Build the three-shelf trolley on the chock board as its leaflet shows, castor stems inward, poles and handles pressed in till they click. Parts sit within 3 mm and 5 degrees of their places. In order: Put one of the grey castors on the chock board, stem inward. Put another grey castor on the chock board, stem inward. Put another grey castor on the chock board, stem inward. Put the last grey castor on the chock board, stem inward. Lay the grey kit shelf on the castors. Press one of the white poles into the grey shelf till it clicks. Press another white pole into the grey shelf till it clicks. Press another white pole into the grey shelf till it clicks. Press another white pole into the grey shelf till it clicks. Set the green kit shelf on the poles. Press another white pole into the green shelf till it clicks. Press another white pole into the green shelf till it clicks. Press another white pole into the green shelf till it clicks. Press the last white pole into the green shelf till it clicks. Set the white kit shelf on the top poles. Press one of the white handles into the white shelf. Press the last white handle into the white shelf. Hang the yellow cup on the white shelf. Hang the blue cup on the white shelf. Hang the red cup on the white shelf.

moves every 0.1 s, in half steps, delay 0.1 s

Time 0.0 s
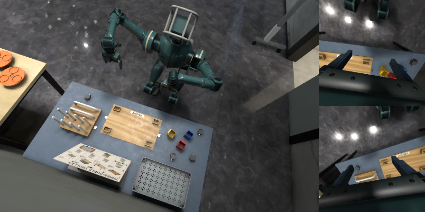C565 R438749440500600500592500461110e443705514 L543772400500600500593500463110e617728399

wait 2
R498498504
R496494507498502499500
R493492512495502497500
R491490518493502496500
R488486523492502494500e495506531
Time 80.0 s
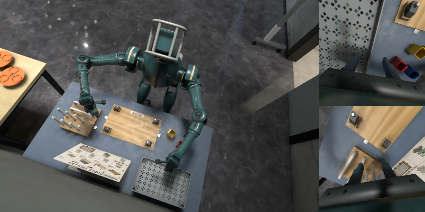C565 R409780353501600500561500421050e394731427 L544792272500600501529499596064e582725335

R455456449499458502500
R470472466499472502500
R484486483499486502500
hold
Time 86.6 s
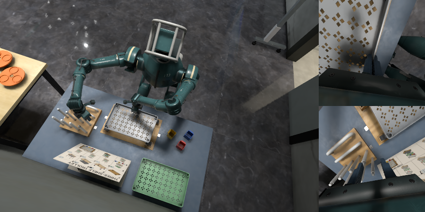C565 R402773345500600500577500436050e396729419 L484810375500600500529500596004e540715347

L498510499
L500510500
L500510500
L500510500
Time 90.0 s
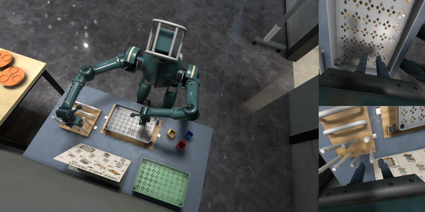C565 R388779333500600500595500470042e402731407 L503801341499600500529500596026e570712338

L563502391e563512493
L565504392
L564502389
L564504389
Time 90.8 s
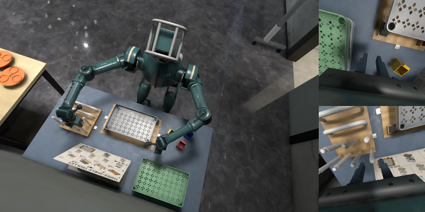C565 R388779333500600500595500470042e402731407 L532803294499600500529500596026e588722336

L559506398498502499500
L552506407
L537504431
L523502456500500500500
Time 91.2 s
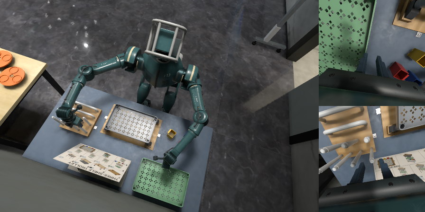C565 R388779333500600500595500470042e402731407 L543804274500600500529500596026e584730334

L509500480
L499500493
hold
hold
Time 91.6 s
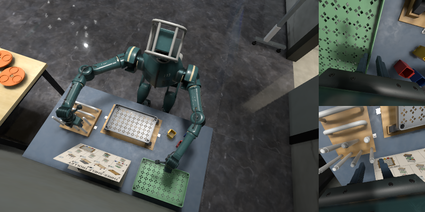C565 R388779333500600500595500470042e402731407 L545804272500600500529500596026e582731334

R499516497 L500500500
R499534497
R498548499
R498556499
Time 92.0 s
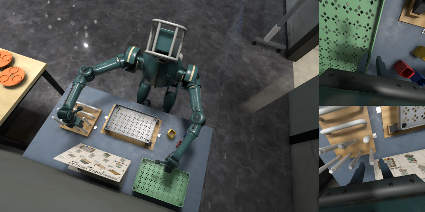C565 R387785333500600500595500470042e402734407 L545804272500600500529500596026e582731334

R500554500
R500548500e500514500
R500536500e500508500
R500526500
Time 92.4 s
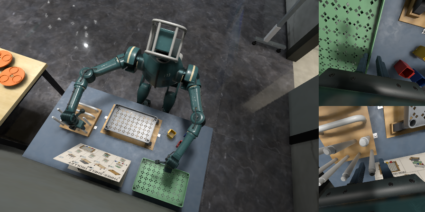C565 R387795333500600500595500470042e402737407 L545804272500600500529500596026e582731334

R500516500
hold
hold
hold
R500500500500500500460
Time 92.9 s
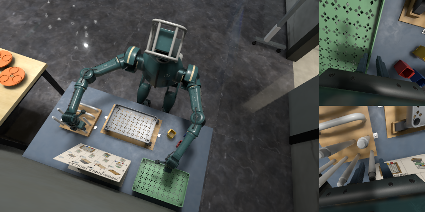C565 R387798333500600500595500470042e402738406 L545804272500600500529500596026e582731334

R500500500500500500460
R500500500500500500460
hold
hold
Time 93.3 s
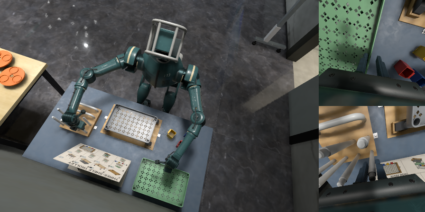C565 R387798333500600500595500470017e402738406 L545804272500600500529500596026e582731334

hold
hold
hold
R500482500
R500462500
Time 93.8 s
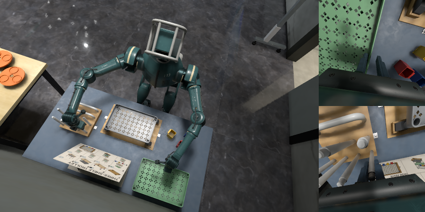C565 R387796333500600500595500470016e402738407 L545804272500600500529500596026e582731334

R500448500
R504444500
R522452498500496500500
R547460493500492500500
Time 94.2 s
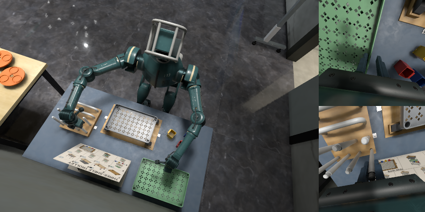C565 R389785333500600500596500471016e402734407 L545804272500600500529500596026e582731334

R579464488500486500500e504484493
R604464483500480500500e509478487
R619468482500478500500
R624472480500476500500
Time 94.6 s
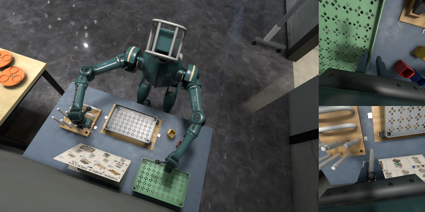C565 R410778329499600499599501484016e404730404 L545804272500600500529500596026e582732334

R628472480499476497500
R628474482499476497500
R626476481500476500500e540486451
R628478482500476500500e548478448
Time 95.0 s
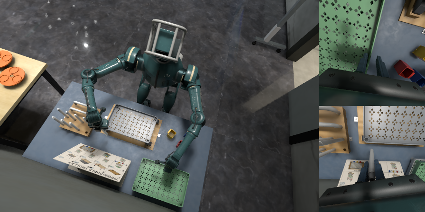C565 R437772325500600499600500502016e411728395 L545804272500600500529500596026e582731334

R628478482500476500500 Le497494501
R627478484501476498500
R628476482501476498500
R628480482500474500500
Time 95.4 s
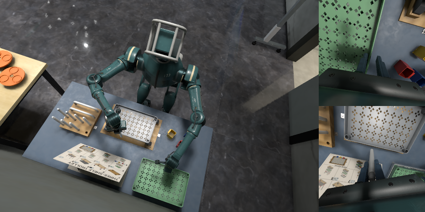C565 R465767321500600500598500520016e424724383 L545804272500600500529500596026e581731334

R628482482500474500500
R627484484498476499500
R624488484499478497500
R617492485501478498500e596486469
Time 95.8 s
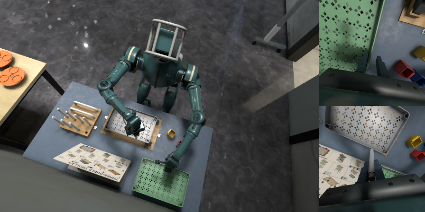C565 R492764317500600500593500538016e443722373 L545804272500600500529500596026e581731334

R592502488500482500500
R563512493498488499500
R531524496
R510528498
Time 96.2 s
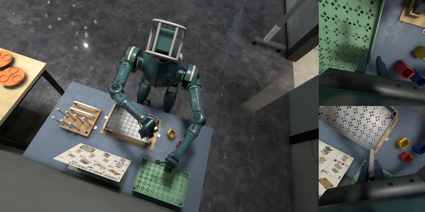C565 R507766315501600500588499547016e456722370 L545804272500600500529500596026e581731334

R500520500
hold
hold
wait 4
R501502498
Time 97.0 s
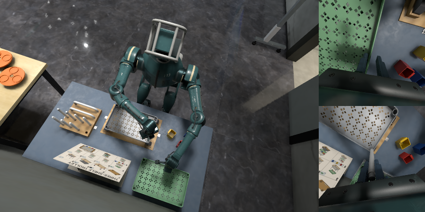C565 R507769315501600500589499547016e455724370 L545804272500600500529500596026e581731334

R501506498
R501510498501500503500
R499512497
R500512500
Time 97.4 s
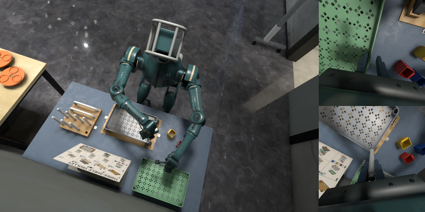C565 R507770315500600500589500546016e456724370 L545804272500600500529500596026e581731334

R500510500
R500510500
R500510500
R500512500
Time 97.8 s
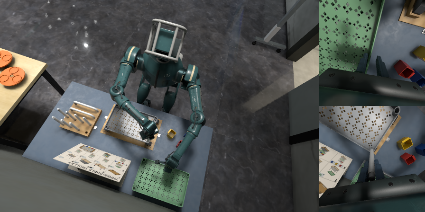C565 R507773315500600500589500547016e456726369 L545804272500600500529500596026e581731334

R500512500
R500510500
R500510500
R500512500
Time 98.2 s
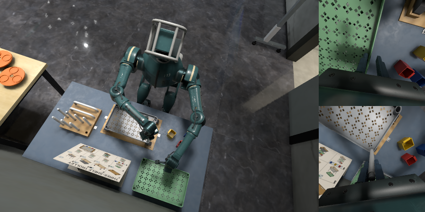C565 R507775315500600500589500547016e456727369 L545804272500600500529500596026e581731334

R500512500
R500510500
R500510500
R500510500
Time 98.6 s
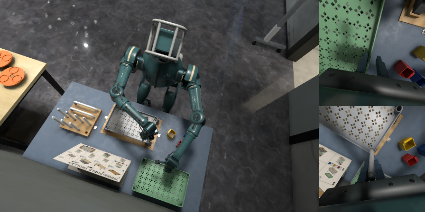C565 R507778315500600500589500547016e456728369 L545804272500600500529500596026e581731334

R498510499
R500512500
R500512500
R500510500
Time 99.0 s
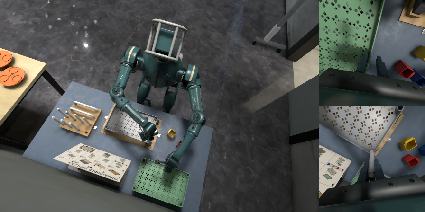C565 R507779315500600500589500546016e455730369 L545804272500600500529500596026e581730334

R500516500
R500520500
R500524500
R498528499
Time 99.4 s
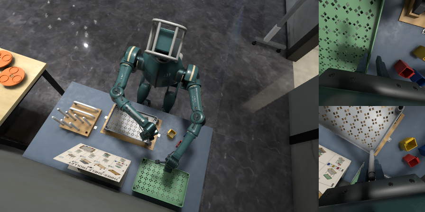C565 R507780315499600500589501547016e455730369 L545803272500600500529500596026e581730334

R499502497
hold
hold
hold
R500502500
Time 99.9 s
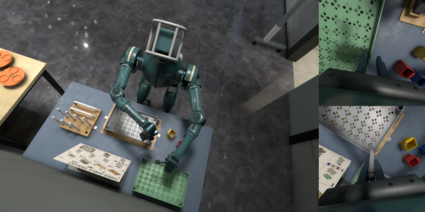C565 R507780315499600500589501546016e456730369 L545804272500600500529500596026e581731334

hold
R500502500500500500526
hold
hold
hold
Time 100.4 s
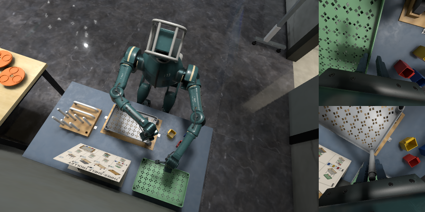C565 R507780315499600500589501546030e455730369 L545804272500600500529500596026e581731334

hold
hold
hold
R500488500
R500470500
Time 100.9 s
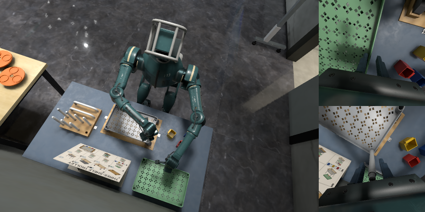C565 R507780315499600500589501546042e455730369 L545804272500600500529500596026e581731334

R500448500
R499430502
R495430502
R486444504
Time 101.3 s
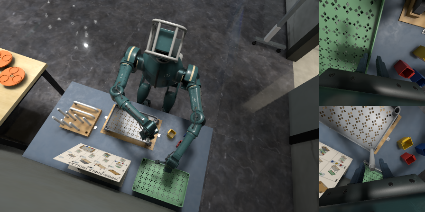C565 R507768315499600500589501546042e456723370 L545804272500600500529500596026e581730334

R459460510e465476511
R425470517e434482517
R398480521501500498500e411494527
R386490523e402506536
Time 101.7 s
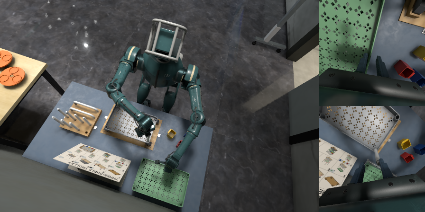C565 R496759318500600500589501546042e444720374 L545804272500600500529500596026e581731334

R379500524e402508543
R377506523e413510544
R378510521e418512552
R379512519e427512552
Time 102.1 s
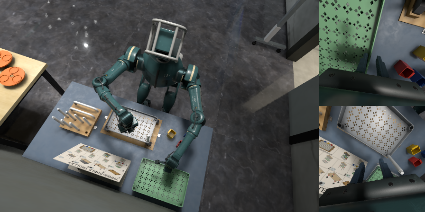C565 R469759323501600500589500546042e424722384 L545804272500600500529500596026e581730334

R379516519e432516555
R379518519e442512553
R379518519
R379518519
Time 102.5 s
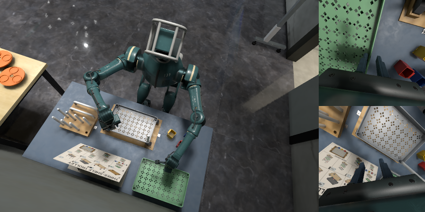C565 R443763327501600500589499547042e411725395 L545804272500600500529500596026e581731334

R380520517
R378522517
R378524517
R380524517e479504532
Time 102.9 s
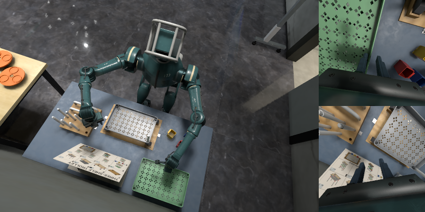C565 R417767331501600501589499547042e404728404 L545804272500600500529500596026e582731334

R380524517499500502500
R380526517
R382530517
R388530515
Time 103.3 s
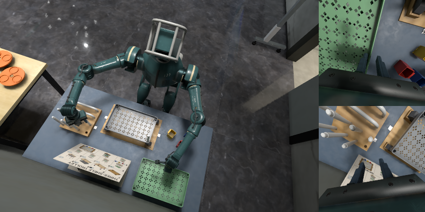C565 R391773335501600501588499547042e401730408 L545804272500600500529500596026e581730334

R408532512
R432534509
R461540504
R486552501
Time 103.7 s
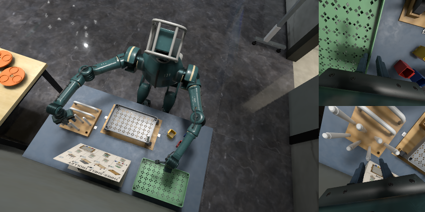C565 R372780338501600500588499547042e403733406 L545804272500600500529500596026e581730334

R496562498499502502500
R501566498e498522504
R500558500
R500544500
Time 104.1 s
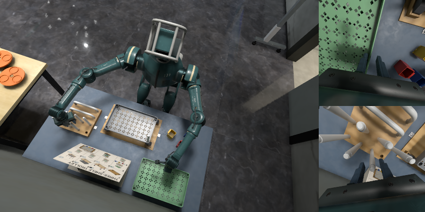C565 R372793338500600500589500546042e402738406 L545804272500600500529500596026e581731334

R500526500
R501510498
hold
hold
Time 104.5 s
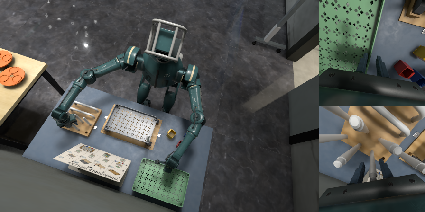C565 R372798338500600500589500546042e403739406 L545804272500600500529500596026e581730334

hold
R500498500500500500460
R500498500500500500460
R500500500500500500460
hold
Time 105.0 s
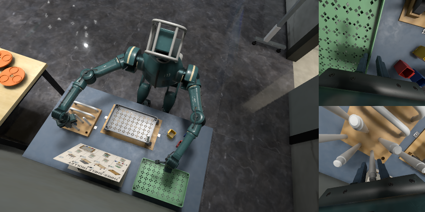C565 R372798338500600500589500546022e403739406 L545804272500600500529500596026e581730334

hold
hold
hold
hold
R500484500
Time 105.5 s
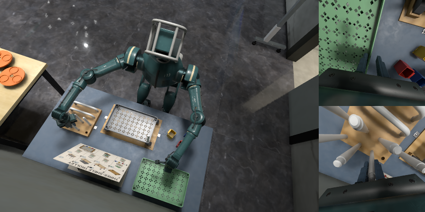C565 R372798338500600500589500546016e403739406 L545804272500600500529500596026e581730334

R500466500
R500450500
R502442501
R518444500500496500500
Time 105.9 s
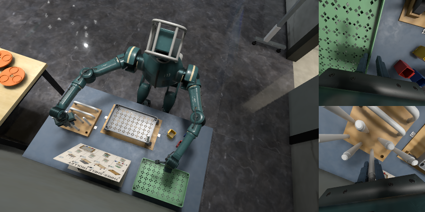C565 R372788338500600500589500546016e402736406 L545804272500600500529500596026e581730334

R538448500500494500500
R567450502500490500500
R593450504498486499500e485480533
R611454505498482499500
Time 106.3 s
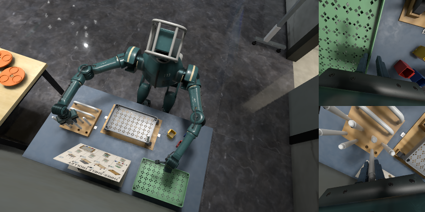C565 R385777338500600499585501552016e399732412 L545804272500600500529500596026e581731334

R618462508499482497500
R619466511499482497500
R620470514499482497500
R621474515499482497500e504486493
